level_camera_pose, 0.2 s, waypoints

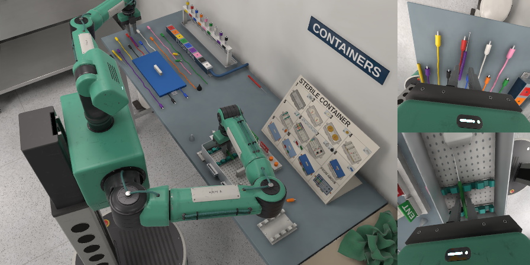R 116 1223 914, 1 100 1, -85 1 -52, 15. L -358 1219 1699, 1 100 -1, 85 0 52, 22. Base. Camera 1274, 0 77 63, 100 0 0
R529806478501600501415501448015 L411805675501600499585500552022 B500500500

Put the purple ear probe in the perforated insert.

R529800478501600501415501448015 L411809674501600499586500550022
